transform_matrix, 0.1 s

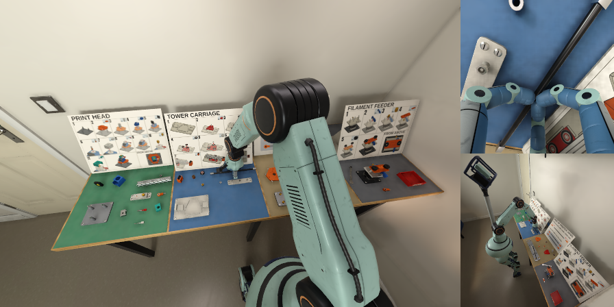R 500 119 1, 12 0 -99, 99 0 12, 1, tips 0 -12 131, 5 4 132, -5 4 132. Base. Head -8 50. Camera 47 199 696, 64 -9 -77, -14 -99 0
matrix: 0.002 0.993 0.121 0.500 1.000 -0.002 0.004 0.119 0.004 0.121 -0.993 0.001; gripper: 0.001; thumb: 0.000 -0.012 0.131; index: 0.005 0.004 0.132; middle: -0.005 0.004 0.132
base: 0.000 0.000 0.000
head: -0.138 0.873

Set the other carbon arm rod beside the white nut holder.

matrix: 0.002 0.992 0.123 0.500 1.000 -0.002 0.004 0.119 0.004 0.123 -0.992 0.002; gripper: 0.000; thumb: 0.000 -0.004 0.124; index: -0.004 -0.002 0.120; middle: 0.004 -0.002 0.119
head: -0.135 0.874
